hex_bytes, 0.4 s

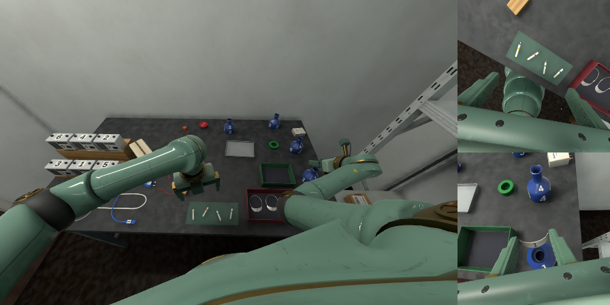R 407 567 415, -15 75 65, 98 0 21, 49. L -98 486 228, 0 100 0, 96 0 29, 110. Base. Camera 706, 0 77 64, 100 0 0

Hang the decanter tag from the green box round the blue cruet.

6968027667F580C800930800800800800800800000800800800
